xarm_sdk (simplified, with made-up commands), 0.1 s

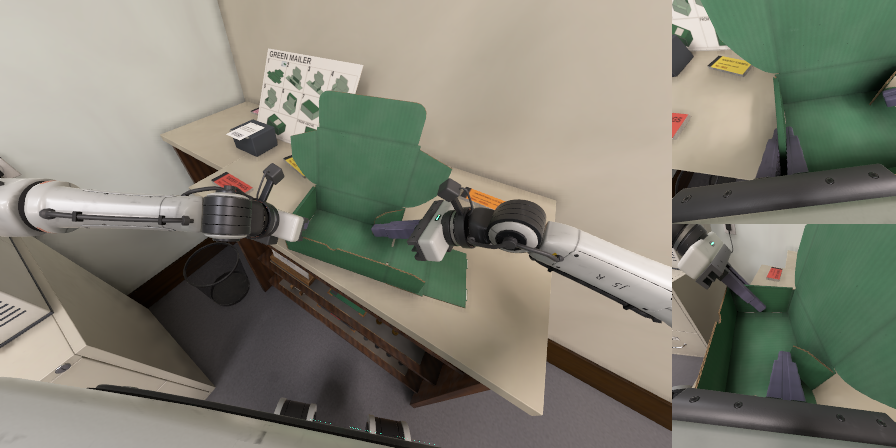R 503 -37 47, 40 69 -61, 88 -48 3, 0. L 515 157 28, 65 -16 -74, -23 -97 0, 9. Base. Camera 148 12 448, 66 10 -74, 15 -99 0
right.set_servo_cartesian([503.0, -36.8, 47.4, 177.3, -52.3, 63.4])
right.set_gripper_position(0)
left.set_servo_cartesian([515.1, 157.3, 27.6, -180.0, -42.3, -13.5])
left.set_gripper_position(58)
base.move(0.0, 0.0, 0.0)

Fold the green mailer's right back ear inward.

right.set_servo_cartesian([472.3, -12.9, 70.9, 173.5, -45.4, 77.6])
left.set_servo_cartesian([514.9, 157.3, 27.5, -179.9, -42.2, -13.8])
left.set_gripper_position(1)
